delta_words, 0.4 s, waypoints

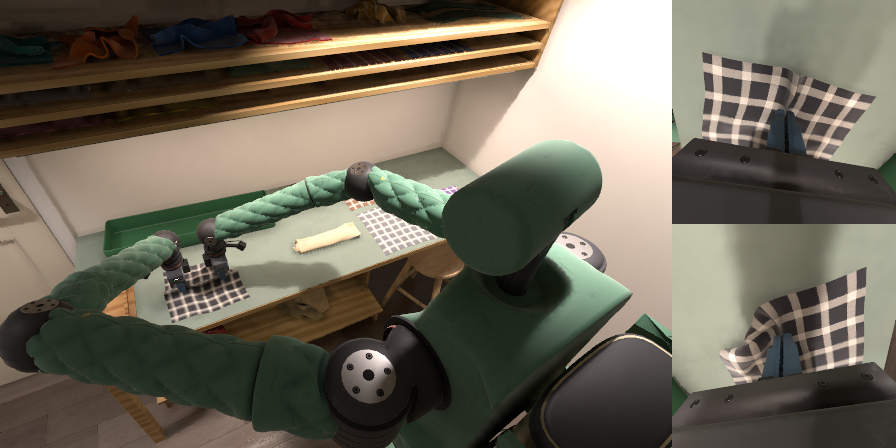R -357 1019 823, 0 100 -1, 45 -1 -89, 2. L -481 1018 765, 0 100 0, -44 0 90, 2. Base. Camera 1045, 3 68 74, 100 -4 0

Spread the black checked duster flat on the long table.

R left 4 up 39 away 8 tipaway 0 close 2 L left 4 up 39 away 7 tipaway 0 close 2 B500500500
